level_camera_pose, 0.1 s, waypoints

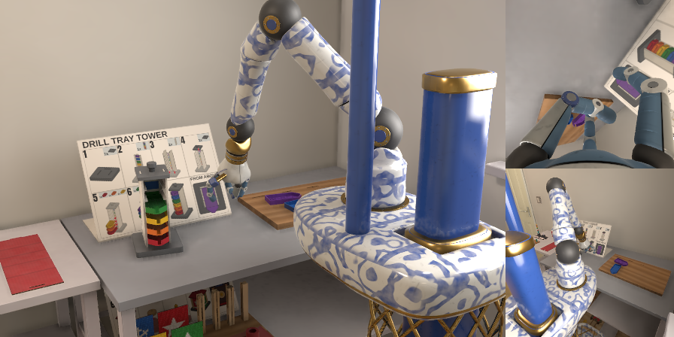R -74 585 1593, -15 93 34, -38 -37 85, 66, tips 0 28 103, 41 23 147, -41 24 147. Base. Camera 688, 0 29 96, 100 2 0
R481646648485593534462463585066t500500500i500500500m500500500 B500500500

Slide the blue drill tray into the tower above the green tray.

R482647650485593534462463585066t500500499i500501500
